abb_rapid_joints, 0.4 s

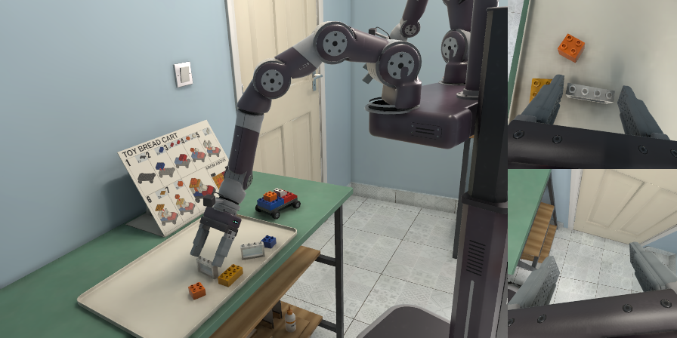R joints 23 9 12 135 119 26 2, 447 -256 383, 67 14 -73, 53 -78 34, 94. L joints 49 68 36 61 -112 32 -22, 298 637 54, -10 64 -76, 99 16 0, 72. Torso joints 814. Base. Camera -483 1069 611, 74 -58 -35, -64 -76 -9
T_ROB_R: MoveAbsJ [22.9,9.3,11.7,134.9,118.7,26.4,2.2], vmax, fine, tool0;
T_ROB_R: g_MoveTo 94.0;
T_ROB_L: MoveAbsJ [49.5,67.5,36.1,60.6,-111.9,32.2,-22.4], vmax, fine, tool0;
T_ROB_L: g_MoveTo 72.4;
Set_torso [813.5];
Set_base [0.0,0.0,0.0];

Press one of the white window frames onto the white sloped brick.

T_ROB_R: MoveAbsJ [22.9,9.2,11.7,134.9,118.8,26.4,2.1], vmax, fine, tool0;
T_ROB_L: MoveAbsJ [49.7,72.1,34.9,57.0,-112.3,31.9,-22.7], vmax, fine, tool0;
T_ROB_L: g_MoveTo 32.4;
Set_base [0.2,0.1,0.0];
